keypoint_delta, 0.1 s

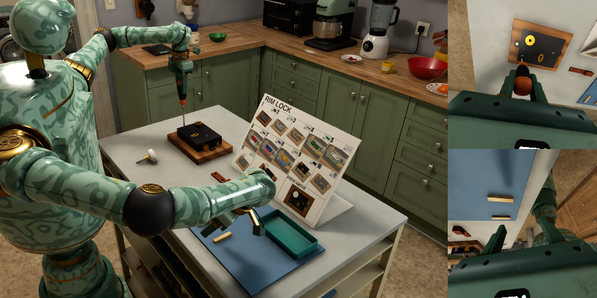R -25 698 765, -49 82 30, -51 1 -86, 70. L -161 557 1374, 0 100 -1, 57 -1 -82, 28. Base. Camera 797, 0 52 86, 100 0 0

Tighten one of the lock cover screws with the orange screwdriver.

R500500500 L500500499490500531510499470 B500500500
